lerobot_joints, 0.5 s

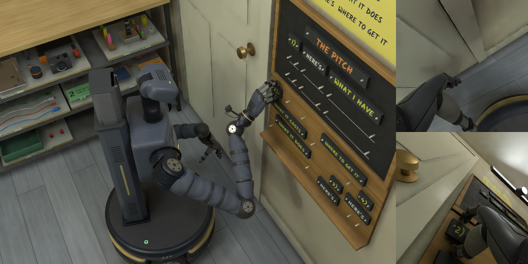R joints 57 21 -53 125 -41 -56 69, 545 -2 893, 96 29 2, -2 0 100, 61, tips 15 9 124, 24 85 125, 6 85 126, -10 40 65, -21 39 59. L joints -17 16 -21 132 -5 -100 47, 293 169 332, -32 -13 -94, -86 -36 35, 96, tips 15 12 123, 21 -106 124, 4 -106 125, -13 -107 122, -28 -104 102. Torso joints 272. Base. Camera 72 -1356 2207, 7 67 -73, 98 -17 -6
{"right_j1.pos": 57.3, "right_j2.pos": 21.3, "right_j3.pos": -53.2, "right_j4.pos": 124.9, "right_j5.pos": -41.0, "right_j6.pos": -56.2, "right_j7.pos": 69.1, "right_grip.pos": 64, "right_thumb_x.pos": 15.3, "right_thumb_y.pos": 8.6, "right_thumb_z.pos": 124.4, "right_index_x.pos": 23.6, "right_index_y.pos": 84.9, "right_index_z.pos": 125.4, "right_middle_x.pos": 6.4, "right_middle_y.pos": 85.0, "right_middle_z.pos": 125.7, "right_ring_x.pos": -9.5, "right_ring_y.pos": 39.8, "right_ring_z.pos": 65.5, "right_little_x.pos": -20.9, "right_little_y.pos": 38.7, "right_little_z.pos": 59.3, "left_j1.pos": -16.8, "left_j2.pos": 15.6, "left_j3.pos": -21.2, "left_j4.pos": 132.3, "left_j5.pos": -4.9, "left_j6.pos": -99.7, "left_j7.pos": 47.3, "left_grip.pos": 100, "left_thumb_x.pos": 15.0, "left_thumb_y.pos": 12.0, "left_thumb_z.pos": 123.1, "left_index_x.pos": 21.1, "left_index_y.pos": -105.7, "left_index_z.pos": 124.2, "left_middle_x.pos": 4.0, "left_middle_y.pos": -106.2, "left_middle_z.pos": 125.3, "left_ring_x.pos": -12.6, "left_ring_y.pos": -106.9, "left_ring_z.pos": 121.5, "left_little_x.pos": -28.2, "left_little_y.pos": -104.4, "left_little_z.pos": 102.2, "t1.pos": 271.9, "forward.pos": 0.0, "left.pos": 0.0, "turn_left.pos": 0.0}

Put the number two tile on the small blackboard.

{"right_j1.pos": 57.4, "right_j2.pos": 21.2, "right_j3.pos": -53.2, "right_j4.pos": 124.8, "right_j5.pos": -40.8, "right_j6.pos": -56.1, "right_j7.pos": 69.1, "right_grip.pos": 38, "right_thumb_x.pos": 15.3, "right_thumb_y.pos": 22.0, "right_thumb_z.pos": 124.4, "right_index_x.pos": 23.6, "right_index_y.pos": 71.6, "right_index_z.pos": 125.5, "right_middle_x.pos": 6.4, "right_middle_y.pos": 71.6, "right_middle_z.pos": 125.8, "right_ring_x.pos": -9.6, "right_ring_y.pos": 40.5, "right_ring_z.pos": 65.0, "right_little_x.pos": -20.7, "right_little_y.pos": 38.7, "right_little_z.pos": 59.3, "left_j1.pos": -16.8, "left_j2.pos": 15.6, "left_j3.pos": -21.2, "left_j4.pos": 132.4, "left_j5.pos": -4.9, "left_j6.pos": -99.8, "left_j7.pos": 47.2, "left_grip.pos": 100, "left_thumb_x.pos": 15.0, "left_thumb_y.pos": 12.0, "left_thumb_z.pos": 123.1, "left_index_x.pos": 21.1, "left_index_y.pos": -105.7, "left_index_z.pos": 124.2, "left_middle_x.pos": 4.0, "left_middle_y.pos": -106.2, "left_middle_z.pos": 125.3, "left_ring_x.pos": -12.6, "left_ring_y.pos": -106.9, "left_ring_z.pos": 121.5, "left_little_x.pos": -28.2, "left_little_y.pos": -104.4, "left_little_z.pos": 102.2, "t1.pos": 271.5, "forward.pos": 0.0, "left.pos": 0.0, "turn_left.pos": 0.0}
